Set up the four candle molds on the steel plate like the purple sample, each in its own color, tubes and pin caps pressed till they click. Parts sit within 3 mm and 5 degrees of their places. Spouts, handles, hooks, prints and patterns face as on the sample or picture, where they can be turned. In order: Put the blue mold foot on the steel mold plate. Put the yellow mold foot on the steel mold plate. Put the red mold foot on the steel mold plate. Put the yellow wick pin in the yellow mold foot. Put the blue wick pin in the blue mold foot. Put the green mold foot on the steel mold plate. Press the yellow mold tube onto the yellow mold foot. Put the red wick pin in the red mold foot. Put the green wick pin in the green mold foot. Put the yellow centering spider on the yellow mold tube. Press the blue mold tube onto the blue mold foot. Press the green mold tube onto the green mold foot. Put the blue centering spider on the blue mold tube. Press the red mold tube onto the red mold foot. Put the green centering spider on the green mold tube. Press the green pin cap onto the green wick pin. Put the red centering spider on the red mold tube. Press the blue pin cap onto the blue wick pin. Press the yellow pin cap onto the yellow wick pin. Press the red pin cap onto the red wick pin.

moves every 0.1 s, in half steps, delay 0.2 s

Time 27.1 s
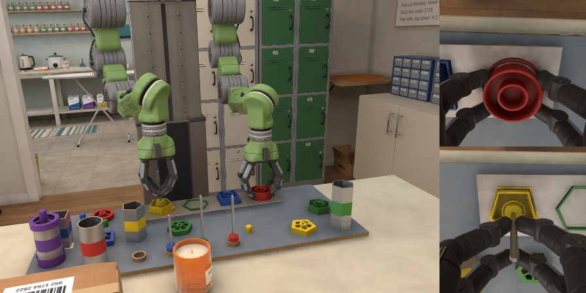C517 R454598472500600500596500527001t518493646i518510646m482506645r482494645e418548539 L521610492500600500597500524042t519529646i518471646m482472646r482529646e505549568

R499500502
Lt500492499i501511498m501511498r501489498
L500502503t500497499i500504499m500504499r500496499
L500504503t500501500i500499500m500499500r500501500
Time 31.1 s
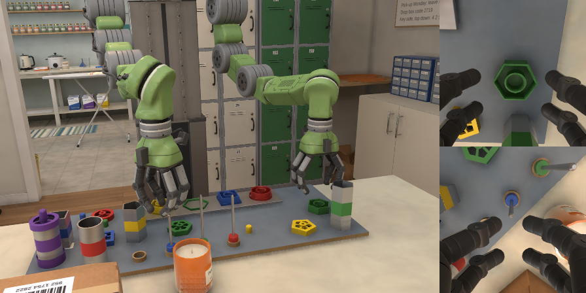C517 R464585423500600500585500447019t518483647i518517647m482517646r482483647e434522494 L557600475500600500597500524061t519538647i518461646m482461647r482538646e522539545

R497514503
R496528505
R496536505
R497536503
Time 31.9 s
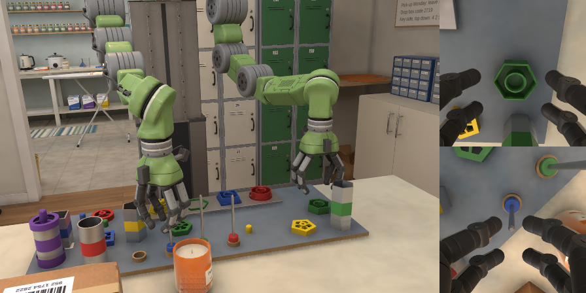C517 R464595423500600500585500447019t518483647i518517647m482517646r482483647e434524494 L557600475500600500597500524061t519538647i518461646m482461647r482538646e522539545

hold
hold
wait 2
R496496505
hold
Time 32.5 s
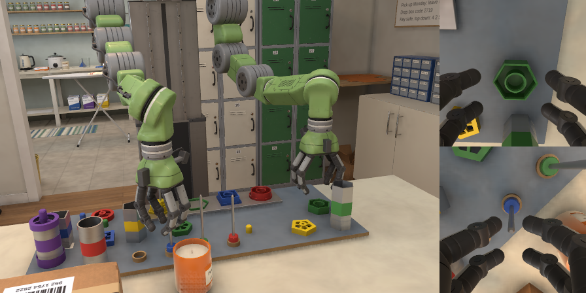C517 R464596423500600500585500447019t518483647i518517647m482517646r482483647e434524494 L557600475500600500597500524061t519538647i518461646m482461647r482538646e522539545

hold
hold
R499498504500498500500t500506500i500495500m500495500r500505500 L499500502t500499500i500502500m500502500r500498500
L501502498t500495499i500507499m500507499r500493499
Rt500506500i500494500m500495500r500505500 L502510494t500498500i500502500m500502500r500498500
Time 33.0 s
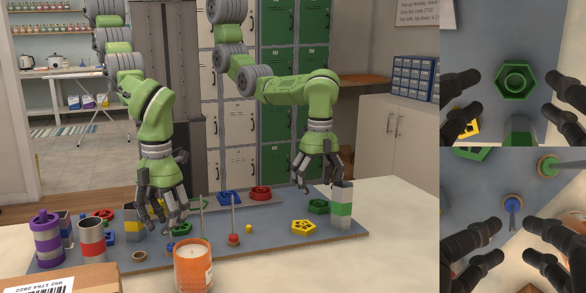C517 R464596423500600500585500447019t518483647i518517647m482517646r482483647e434524494 L557600475500600500597500524061t519538647i518461646m482461647r482538646e522539545

Rt500506500i500494500m500495500r500505500 L505520491500502500500t500497500i500504500m500504500r500496500
Rt500506500i500494500m500495500r500505500 L504522493t500500501i500499501m500499501r500501501
Rt500506500i500494500m500495500r500505500 L503518497
Rt500500499i500499499m500495500r500506500 Li500499500m500499500
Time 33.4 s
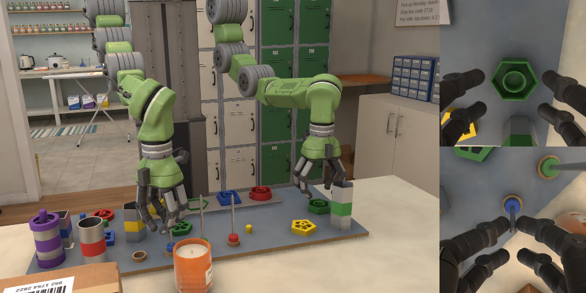C517 R464596423500600500585500448004t518491647i518511647m482511647r482489647e434524494 L558603473500600500597500523053t519535646i518466646m482466646r482534646e523539543

R496498505t500503498i500495498m500499499r500502499 L497502503
Rt500508497i500490496m500494497r500506497
Rt500512495i500485493m500489494r500511493
Rt500513494i500482492m500486493r500514493
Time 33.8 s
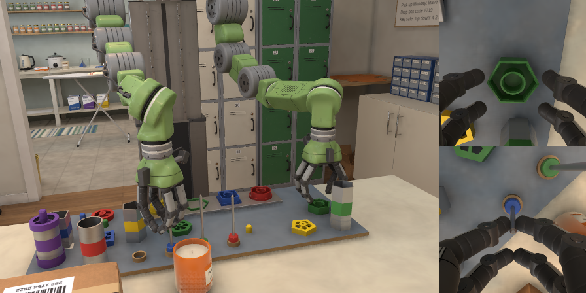C517 R464596423500600500585500448003t518491647i518510647m482508647r482493647e434524494 L558605473500600500597500523054t519535647i518465647m482465647r482535647e523540542

R497494503r500513494
R498478506r500512494
R501462511
R510454525500498500500
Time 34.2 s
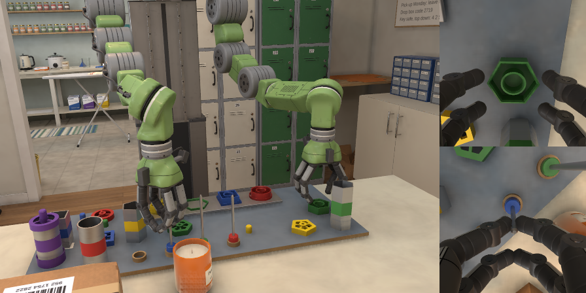C517 R464595423500600500585500448001t518493647i518510647m482506645r482495645e434524494 L558605473500600500597500523055t519535647i518465646m482465647r482535647e523540542

R522454545500492500500
R535464570500486500500
R545474589500484500500
R555484599502480501500
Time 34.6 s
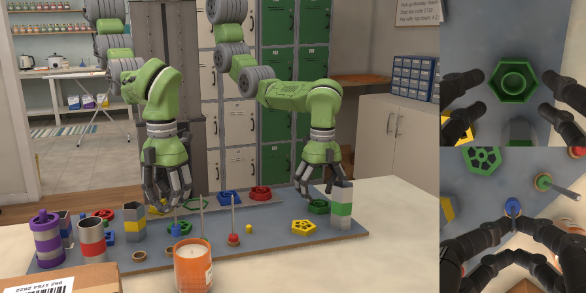C517 R467586429500600499587499451001t518493647i518510647m482506645r482495645e434528499 L558605473500600500597500523055t519535647i518465646m482465647r482535647e523540542

R558490605502478501500
R558496607502478501500 L499498502
R558500607503480500500
R558506605503480500500
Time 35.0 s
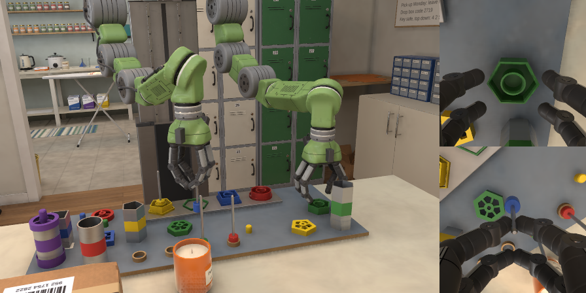C517 R479583450500600499593499464001t518493647i518510647m482506645r482495645e437536512 L558605473500600500597500523055t519535647i518465646m482465647r482535647e523540542

R555508602502480501500
R550508592500480500500
R543510579501484498500
R529512556503490500500
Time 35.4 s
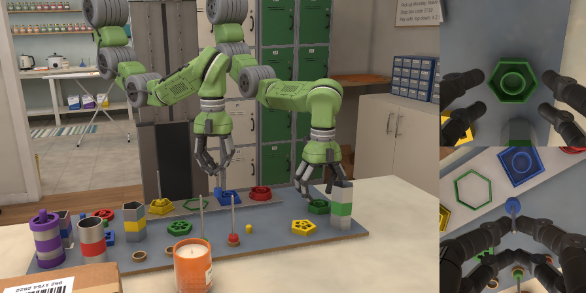C517 R492584472500600499598500479001t518493647i518510647m482506645r482495645e440541525 L558605473500600500597500523055t519535647i518465646m482465647r482535647e523540542

R514512533503494500500
R504506514
hold
hold
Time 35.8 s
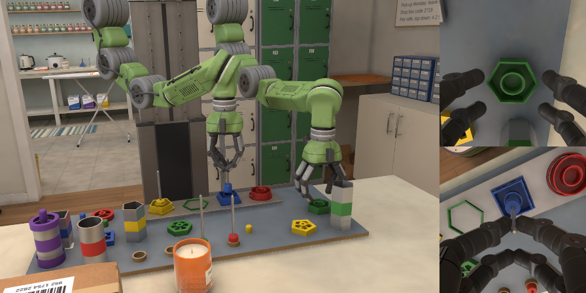C517 R498586482500600500599500485001t518493647i518510647m482506645r482495645e441543531 L558605473500600500597500523055t519535647i518465646m482465647r482535647e523540542

hold
hold
hold
R498500499
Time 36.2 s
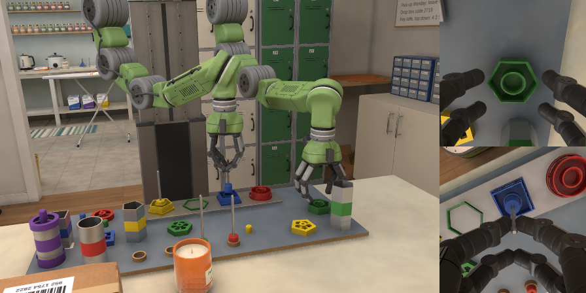C517 R498587483500600500599500486001t518493647i518510647m482506645r482495645e441544531 L558605473500600500597500523055t519535647i518465646m482465647r482535647e523540542

hold
hold
hold
R496500505 L497508503
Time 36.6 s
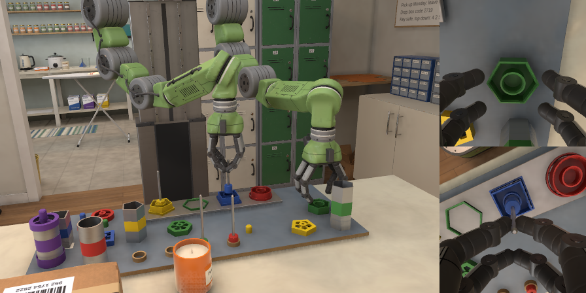C517 R498587482500600500599500486001t518493647i518510647m482506645r482495645e441544531 L558605473500600500597500523055t519535647i518465646m482465647r482535647e523540542

R498504506 L497520503
R499510504 L499524502
R499512502 L497524500
R497512500 L497520500
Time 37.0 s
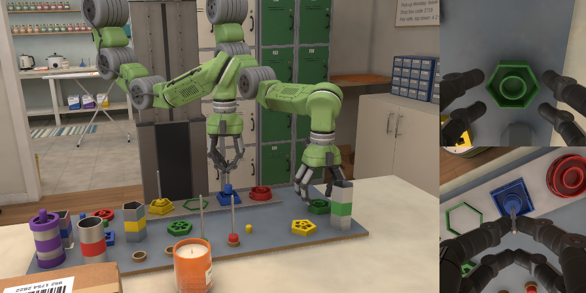C517 R498588483500600500599500486001t518493647i518510647m482506645r482495645e441544531 L558608473500600500597500523055t519535647i518465646m482465647r482535647e523540542

R496514502 L497514503
R496512502
R497508503 L497500503
hold
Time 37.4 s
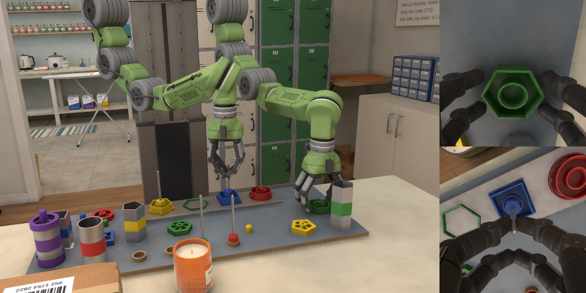C517 R498591483500600500599500486001t518493647i518510647m482506645r482495645e440545532 L558612473500600500597500523055t519535647i518465646m482465647r482535647e523541542

hold
R497500500
hold
hold
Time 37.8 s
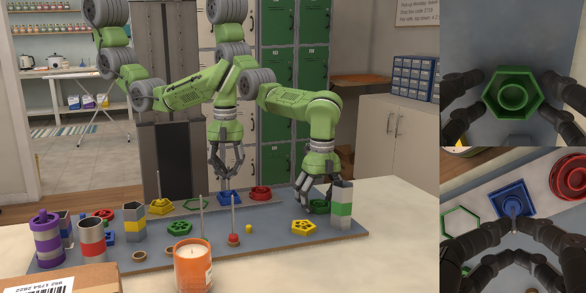C517 R498592483500600500599500486000t518493647i518510647m482506645r482495645e440546532 L558612473500600500597500523055t519535647i518465646m482465647r482535647e523542542

hold
L496498502
hold
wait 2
R497498503t500506497i500490496m500494497r500506497 L497498500498498499500t500494500i500505500m500505500r500495500
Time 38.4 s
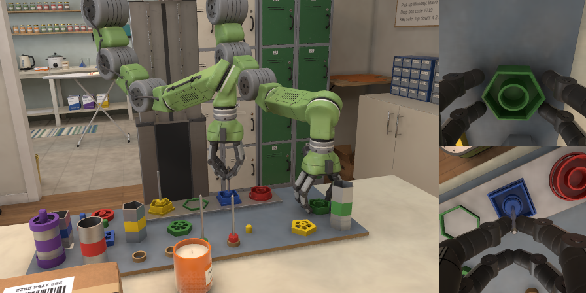C517 R498592483500600500599500486000t518493647i518510647m482506645r482495645e440546532 L558612473500600500597500523055t519535647i518465646m482465647r482535647e523542542

Rt500499500i500499500m500499500r500501500
R499496502i500501500m500501500r500499500 L497496503500498500500t500494500i500505500m500505500r500495500
R497496500t500499500i500502500m500502500r500499500 L499496502t500494500i500505500m500505500r500494500
R497496500t500499500i500502500m500502500r500498500 Lt500494500i500505500m500505500r500494500
R497496500t500498500i500502500m500502500r500497500 Lt500497500i500505500m500505500r500494500
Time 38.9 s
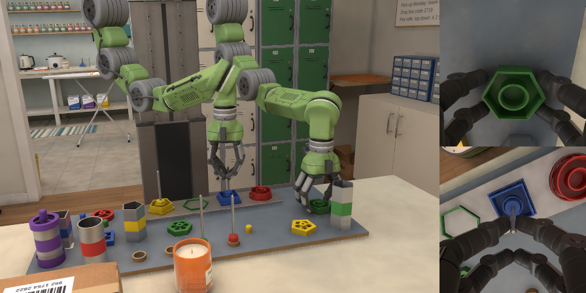C517 R498592483500600500599500486004t518491647i518511648m482507646r482494646e440546532 L558612473500600500597500524044t519530647i518469647m482469647r482531647e523542542

R497494500t500492499i500507499m500508500r500491500 Lt500497499i500503499m500503499r500497499
R493494496t500487499i500512499m500514500r500486500 Lt499493498i500509498m500509498r500491498
R483496480500498500500t500484500i500515500m500519501r500482501 Lt499489497i500515496m500515496r500486496
R468496460t500485500i500514500m500517501r500483501 L497496503t500488496i500516495m500516495r500484495
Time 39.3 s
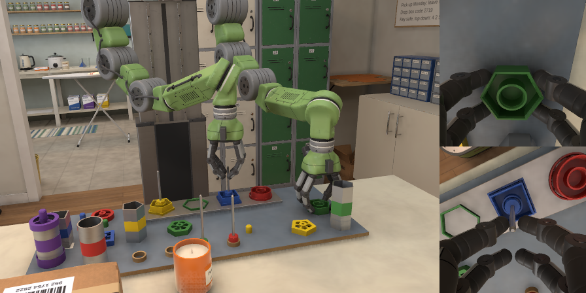C517 R498591482500600500599500486010t518488647i518514647m482511646r482490646e440545532 L558612473500600500597500524039t519527647i518471647m482471647r482527647e523542542

R451496437498498499500m500510501 L496486502r500485495
R436496424m500505500 L494476500501502498500i500515496
R421496420500498500500 L485468493
R411494422499496502500 L468466486
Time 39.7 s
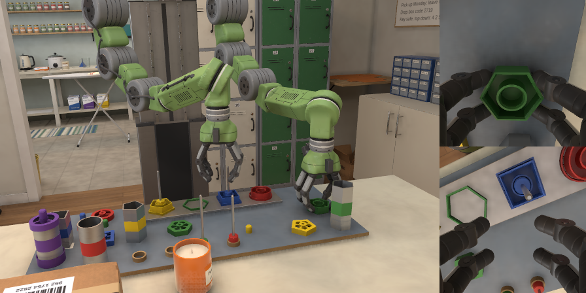C517 R492591474500600500599500487045t518469647i518530647m482530647r482471647e439545528 L558611473500600500597500524037t519525647i518472646m482472646r482526647e523542542

R403494428499496502500 L443464475
R399492437 L419462468
R394492446500498500500 L401462465
R391494455500496500500 L387466469
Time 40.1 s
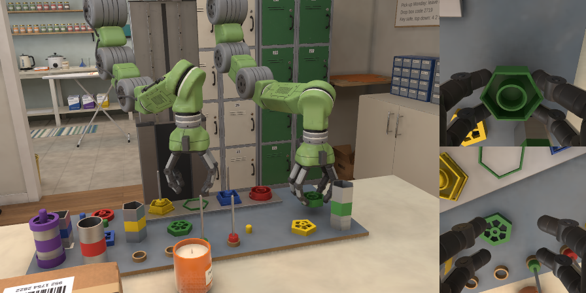C517 R474590457500600500599500489048t518468647i518532647m482532647r482469647e432543521 L551605470500600500597499523037t519525647i518472646m482472646r482526646e520540541

R399494464 L382468478
R413494476499498502500 L380470490499500502500
R438496487 L381474504
R463496494 L382480515
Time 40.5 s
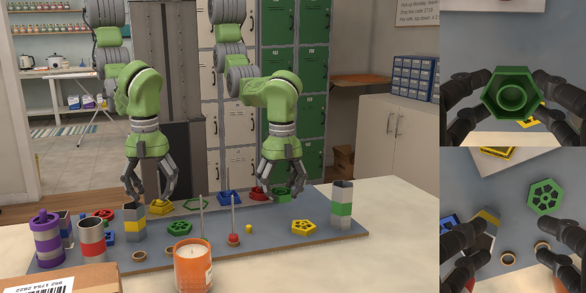C517 R452589446501600501600499491048t518468647i518532647m482532647r482469647e423542517 L528597463501600500597499524037t519525647i518472646m482472646r482526646e512539538

R484496500 L386488529
L388496542
L395508552
L401520558
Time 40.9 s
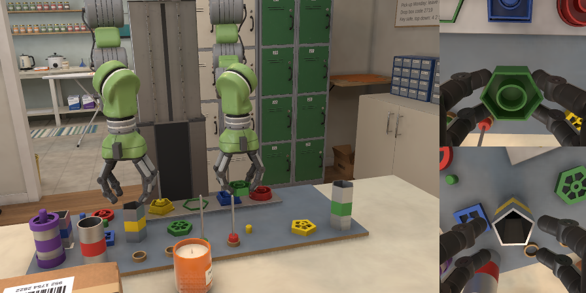C517 R442588444500600500600500492048t518468647i518532647m482532647r482469647e420542516 L503593465501600500597499524037t519525647i518472646m482472646r482526646e502540542

L418538556
L436554551
L459552536
L477540520
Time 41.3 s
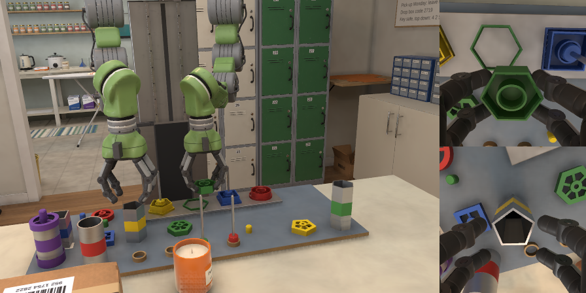C517 R442588444500600500600500492048t518468647i518532647m482532647r482469647e420542516 L481598476501600500597499524037t519525647i518472646m482472646r482526646e495546552

L494520508
L499506504
hold
hold
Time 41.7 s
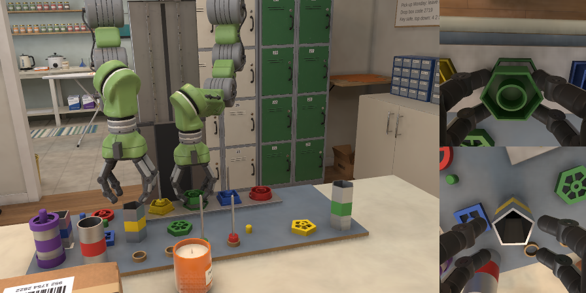C517 R442588444500600500600500492048t518468647i518532647m482532647r482469647e420542516 L475606481501600500597499524037t519525647i518472646m482472646r482526646e494550556

hold
hold
R502500501 L502500501
L504500501
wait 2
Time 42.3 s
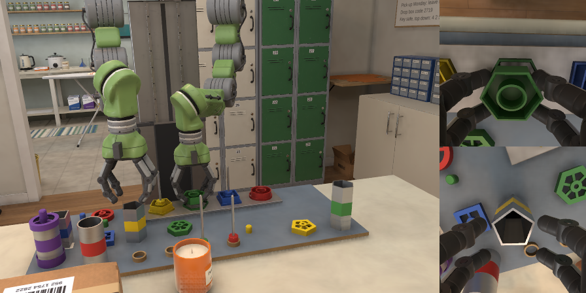C517 R442588444500600500600500492048t518468647i518532647m482532647r482469647e420542516 L475607481500600500597500524037t519525647i518472646m482472646r482526646e494550556

hold
R502510504 L500502506
R502524504 L500506506500502500500
R502532504 L502510504
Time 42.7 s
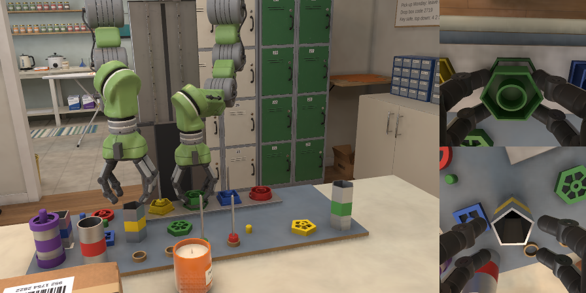C517 R443589444500600500600500492048t518468647i518532647m482532647r482469647e420542516 L476607481500600500597500524037t519525647i518472646m482472646r482526646e494550556

R500534503 L502510501
R500534503 L502508501
R500530503498498499500 L500506503
R499522502
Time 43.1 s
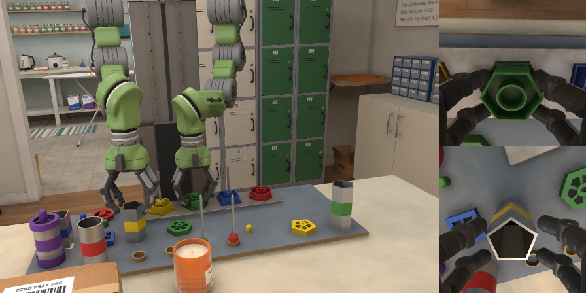C517 R443596444500600500600500492048t518468647i518532647m482532647r482469647e420545517 L476609482500600500597500523037t519525647i518472646m482472646r482526646e495550557

R499514502 L500500503
R500506503
hold
hold
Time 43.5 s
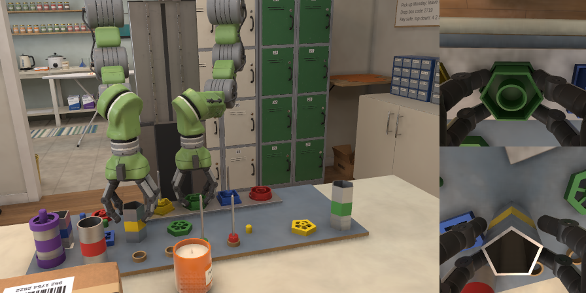C517 R443601444500600500600500493048t518468647i518532647m482532647r482469647e420547517 L476610482500600500597500523037t519525647i518472646m482472646r482526646e495551557

hold
R500498503500502500500t500505500i500494500m500495500r500505500 Lt500495498i500508498m500508498r500493498
L500498503t500501500i500501500m500501500r500499500
Rt500505500i500494500m500495500r500505500 Li500499500m500499500r500501500
Rt500505500i500494500m500495500r500505500 L500496503t500501500i500498500m500498500r500501500
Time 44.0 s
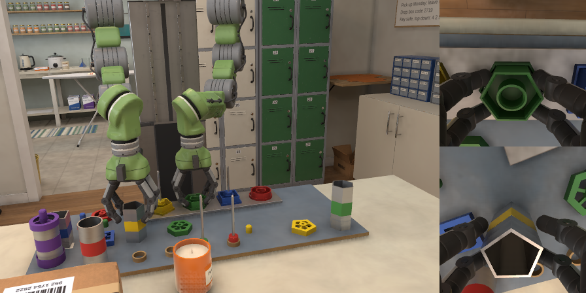C517 R443601444501600500600499492046t518469647i518531647m482531647r482469647e419547518 L476610482500600500597500523037t519525646i518472646m482472646r482526646e495551557

Rt500505500i500494500m500495500r500505500 Lt500501500i500498500m500498500r500502500
Rt500505500i500494500m500495500r500505500 L500492503t500502500i500498500m500498500r500502500
Rt500505500i500499500m500495500r500501500 L501474498t500508500i500493500m500493500r500507500
Rt500502499i500495498m500496498r500505498 L504454493i500495500
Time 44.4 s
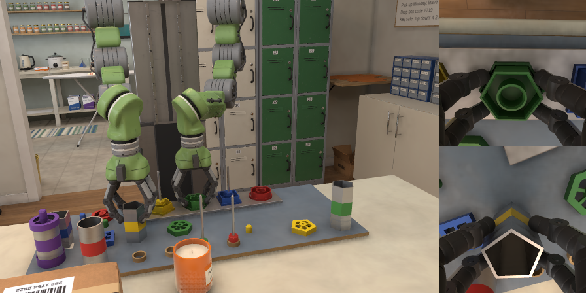C517 R443601444501600500600499492030t518477647i518523647m482524647r482476647e419547518 L476609482500600500597500523042t519528647i518470646m482470646r482529647e495551557

Rt500506497i500489496m500490496r500511496 L514446475500498500500i500497500m500496500
R500494500t500509496i500484494m500485494r500517494 L526448454500494500500m500499500
R502472501t500509497m500485495 L537448429500490500500t499500500m500501500
R502446504i500487496 L546450413500490500500
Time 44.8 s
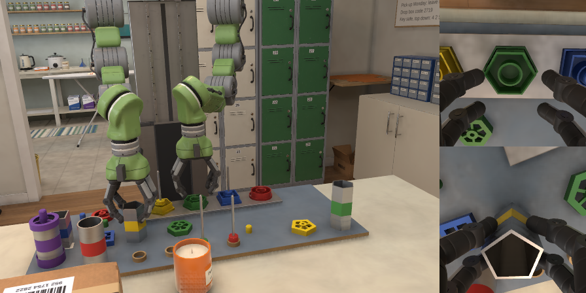C517 R443601444501600500600499492025t518479646i518520646m482523646r482477646e419547518 L478600478500600500597500524054t519535647i518465646m482464646r482535647e495548554

R506422518499504502500r500516495 L553452401500488500500
R510410538499508502500 L556454398498488499500
R521406562502516501500m500485496 L556456398498488499500
R526408583503522500500e502450547 L553458401497488500500e511462441
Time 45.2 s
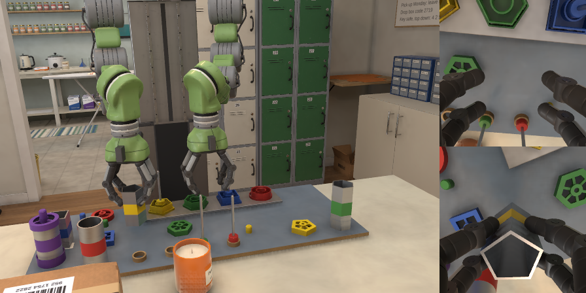C517 R444588446500600499599500490023t519480645i518519646m482522646r482477646e420544518 L488590458500600501595500532054t518535647i518465646m482465646r482535647e496539537

R532420595503524500500 L547462411497488500500
R532434598502526501500 L541468424500490500500
R528462584502524501500 L528474445498494499500
R521494565503518500500 L516486469497496500500
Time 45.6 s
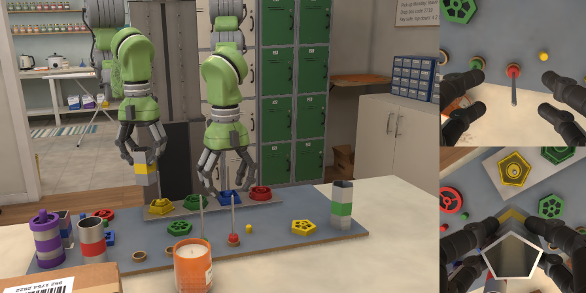C517 R448572461500600499597499477023t519480646i518519646m482522646r482477646e420536529 L498583439500600501592500539054t518535647i518465646m482465646r482535647e500526516

R512532542503510500500 L505494488497498500500
R506562521 Le500478497
R501582508503502500500
R500584503
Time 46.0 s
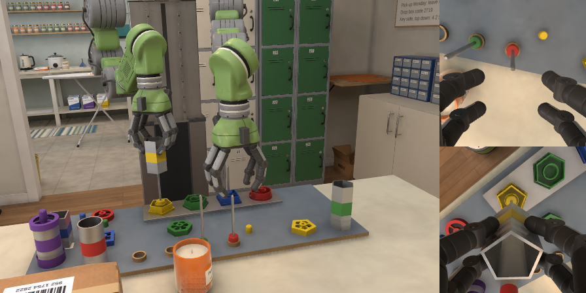C517 R453572475500600499593500464023t519480645i518519646m482522646r482477646e418536538 L502579431500600501591500542054t518535647i518465646m482465646r482535647e502514508

R500570503
R500548503
R499524504
R499506504
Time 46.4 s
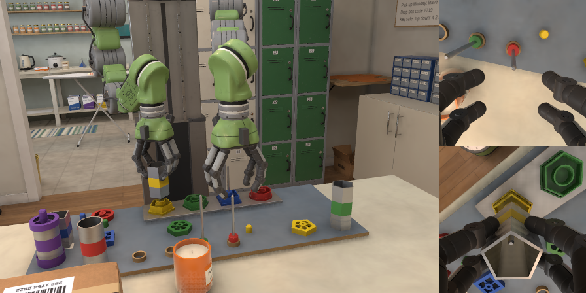C517 R453587475500600501593500463023t519480645i518519646m482522646r482477646e418548540 L502580430500600500591500542054t518535647i518465646m482465646r482535647e502513508

hold
hold
hold
hold
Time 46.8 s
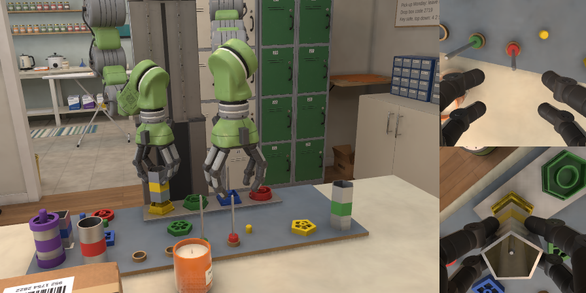C517 R453591475500600500593500463023t519480645i518519646m482522646r482477646e417550540 L502579431500600500591500542054t518535647i518465646m482465646r482535647e502513508

hold
L500496506
hold
L500498506
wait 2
R500502503499502502500t499513496i501480492m501476491r501526490 L500514503t500494500i500505500m500505500r500494500
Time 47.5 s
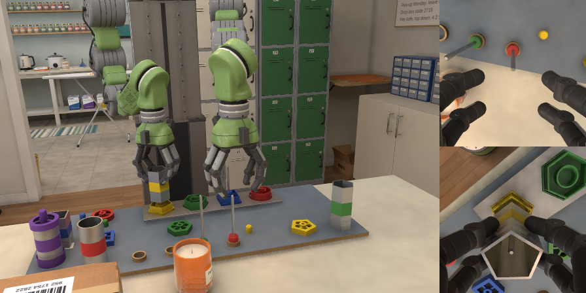C517 R453591475500600500593500463023t519480645i518519646m482522646r482477646e417550540 L502579431500600500591500542054t518535647i518465646m482465646r482535647e502513508

R502506504t499519492i501472487m501469485r501534484 L500528503t500489500i500511500m500511500r500489500
R500510503500502500500i501471487m501468485r501534484 L499536504t500488500i500512500m500512500r500488500
R500514503i501472487r501534484 L500534503t500488500i500512500m500512500r500488500
R500514503i501472487m501468485r501533485 L500528506t500497499i500504499m500504499r500496499
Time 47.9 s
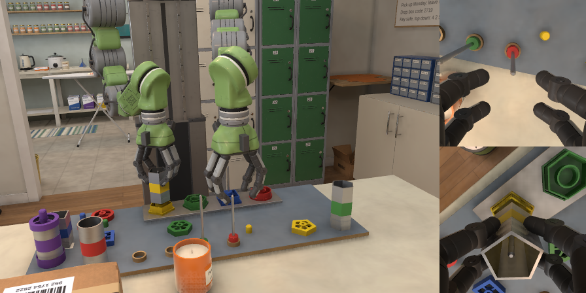C517 R453592476500600500593500462021t519482645i518518646m482522646r482478646e417551541 L502584431500600500591500542039t518527647i518472647m482471647r482528647e502513508

R500514503i501473487r501533485 L502518504t500490496i500515495m500515495r500485495
R500514503498500499500i501473487r501533485 L499510504t500498500i500504500m500504500r500497500
R500514503 L499500504t500494499i500507498m500508498r500492498
R497516503 Lt500503502i500496502m500497502r500503502
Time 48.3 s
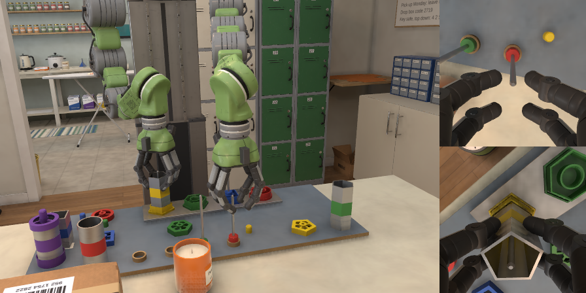C517 R453595476500600500592500462020t519482645i518518646m482522646r482478646e417552541 L502590431500600500591500542015t518516645i518485644m482484644r482515644e502514507

R497518503 Lt500496499i500506499m500506499r500494499
R499522504 Lt500502501i500497502m500496502r500504502
R498530506 Lt500502501
R496534505t500518492i500472486m500469486r500532486
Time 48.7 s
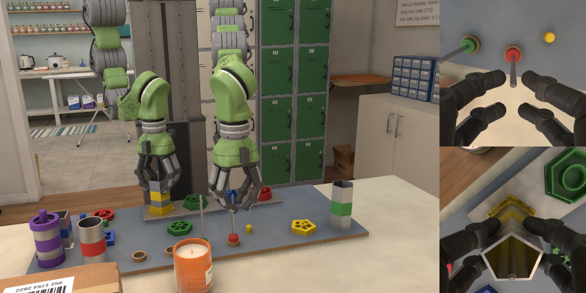C517 R453597476501600499592499462020t519482645i518517645m482522646r482478646e417554542 L502589431500600500591500542014t518515646i518485645m482486645r482514645e502513507

R495538506
R495538506
R495534506
R493524505
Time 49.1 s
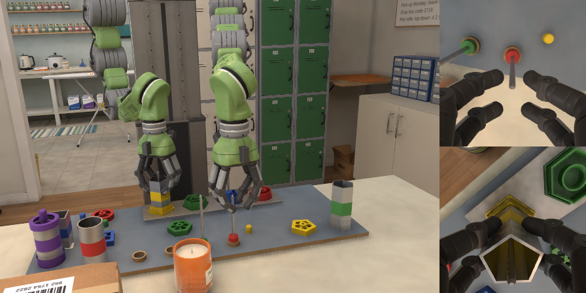C517 R454598476501600498592498462018t520483644i518516644m482521645r482477645e417554542 L502589431500600500591500542018t518517647i518483646m482483646r482517647e502513507

R495512503
R495504503
R497498503
hold
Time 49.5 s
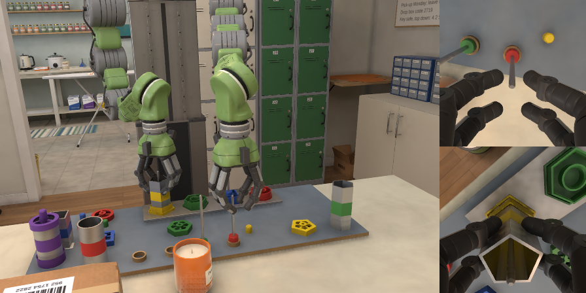C517 R454598476500600499592499462017t520483644i518516644m482520645r482477645e417554542 L502590431500600500591500542018t518517647i518483646m482482646r482517647e502513507

hold
R498500506
hold
hold
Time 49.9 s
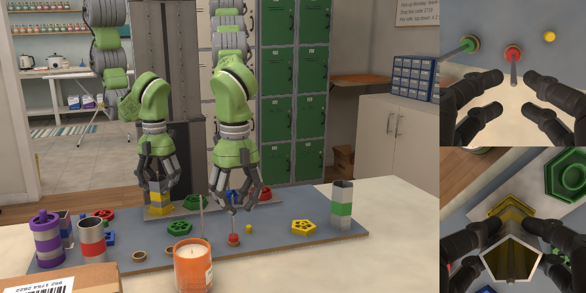C517 R453598475500600499592499462017t520483645i518516645m482521645r482476646e417554542 L502590431500600500591500542018t518517647i518483646m482482646r482517647e502514507

hold
Rt499509497i500486495m500484495r500518495 Lt500495500i500505500m500505500r500495500
R499498502t500501500i500499500m500499500r500501500 L500498506500498500500
Rt500499500i500501500m500501500r500499500 Lt500495500i500505500m500505500r500495500
R499498502t500499500i500501500m500501500r500499500 Lt500495500i500505500m500505500r500495500
R499496502t500498500i500502500m500501500r500499500 Lt500495500i500505500m500505500r500495500
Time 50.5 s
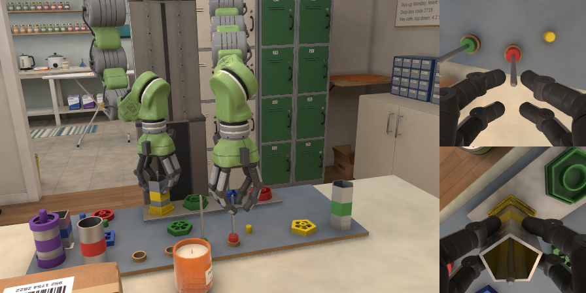C517 R453598476500600499592499462019t520482645i518517645m482521646r482476646e417554542 L502590431500600500590500543011t518514647i518486647m482486647r482514647e502513507

R499492502t500498500i500502500m500502500r500498500 Lt500495500i500505500m500505500r500495500
R500472503t499490500i500512500m500508500r500492500 Lt501500500i500500499m500505500r500495500
R502450501t499490501i500514501m500509500 Lt500498499i500503499m500501499r500499499
R500438497t499492501i500513501m500505501r500496500 Lt500494497i500508497m500505497r500494497
